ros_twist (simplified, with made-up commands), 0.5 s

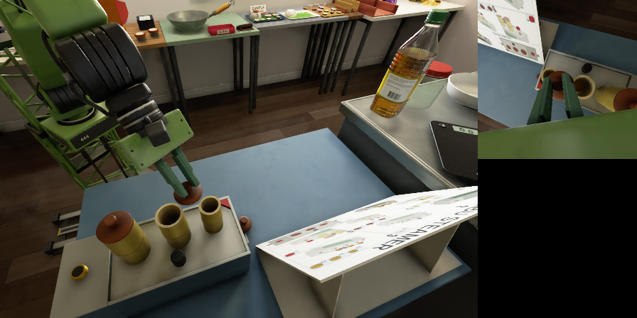R 939 -170 1174, 55 -7 -83, -11 -99 0, 18. Base. Camera 1141 -322 1508, -37 58 -72, 85 53 -1

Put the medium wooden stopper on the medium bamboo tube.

twist: {linear: {x: -0.036, y: -0.078, z: -0.026}, angular: {x: 0.01, y: 0.00, z: -0.06}}
gripper: {position: 0.000}
cmd_vel: {linear: {x: 0.000, y: 0.000}, angular: {z: 0.000}}
